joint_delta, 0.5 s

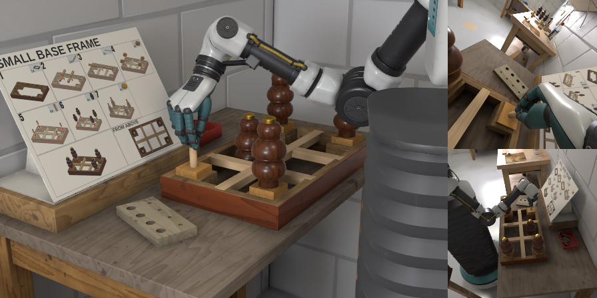R joints 22 20 98 51 -95 -48, 492 -246 118, 1 0 -100, 50 87 0, 0, tips 15 43 124, 23 51 125, 6 48 123, -10 41 60, -21 40 54. Torso joints 405. Base. Camera 198 1011 566, 17 -93 -34, -98 -18 -1

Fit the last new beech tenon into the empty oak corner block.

R492494483495510487500t502516494i499495498m499495498r499501498l500500499 B500500500
